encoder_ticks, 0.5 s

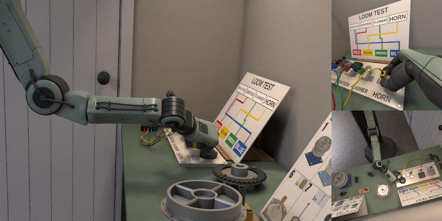R joints 31 21 70 49 -60 -6, 709 -147 57, 27 67 -70, 93 -38 0, 10, tips 22 35 148, 21 73 150, 8 54 76, -13 52 68. Torso joints 707. Base. Camera -59 -1164 431, 52 83 -20, 85 -52 5
2397,2285,2847,2606,1364,1984,10,22,35,148,21,73,150,8,54,76,-13,52,68,707,0,0,2048

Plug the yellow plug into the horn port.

2408,2282,2878,2593,1339,1996,26,20,22,148,19,87,150,8,53,81,-13,51,74,707,0,0,2048
